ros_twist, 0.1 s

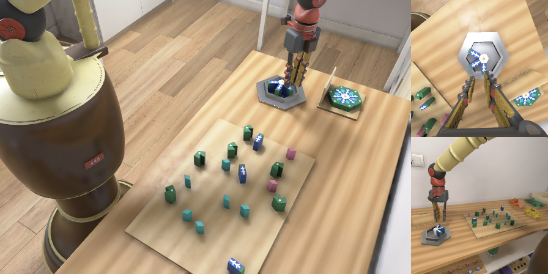R 440 602 98, 1 -1 -100, 26 97 -1, 24. Camera 855 -209 773, -47 48 -74, 71 70 1

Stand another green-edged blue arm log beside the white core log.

twist: {linear: {x: 0.117, y: -0.229, z: 0.003}, angular: {x: 0.02, y: -0.02, z: 0.14}}
gripper: {position: 0.024}
